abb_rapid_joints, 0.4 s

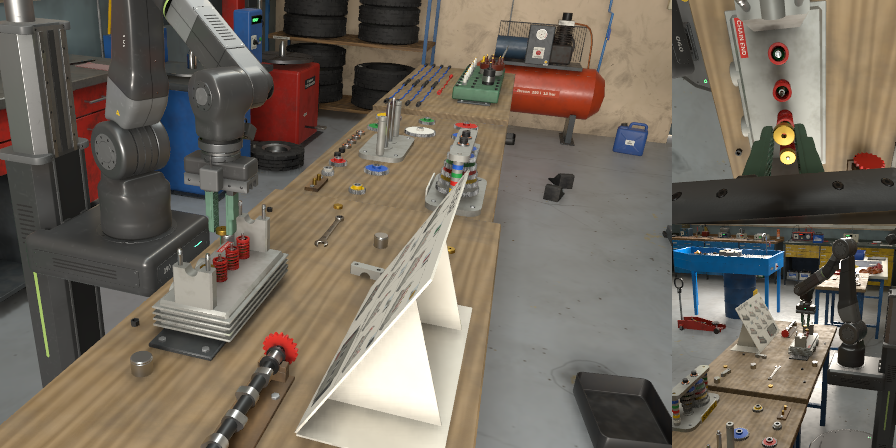R joints 22 17 108 1 54 68, 357 -186 976, 0 1 -100, 100 1 0, 21. Torso joints 445. Base. Camera 797 -1052 1400, -25 88 -40, 96 29 5
MoveAbsJ [21.6,17.5,108.2,0.5,54.3,67.7], vmax, fine, tool0;
g_MoveTo 21.3;
Set_torso [445.3];
Set_base [0.0,0.0,0.0];

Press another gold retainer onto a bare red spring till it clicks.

MoveAbsJ [23.4,21.5,109.2,0.0,49.2,66.1], vmax, fine, tool0;
g_MoveTo 0.9;
